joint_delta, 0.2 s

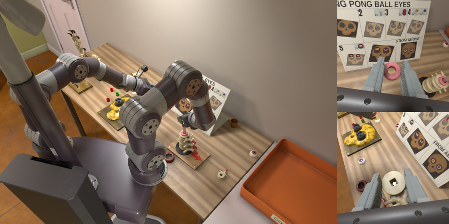R joints 37 1 58 105 -91 -48 -158, 404 -238 250, 58 50 -64, 64 -77 -1, 43. L joints -19 8 71 63 112 28 45, 534 -80 272, 51 -64 -58, -78 -62 0, 32. Torso joints 792. Base. Camera -368 -417 1093, 67 22 -71, 27 -96 -5

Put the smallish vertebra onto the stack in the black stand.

R500527526472521500468496 L500502499499499500501495 B500500500
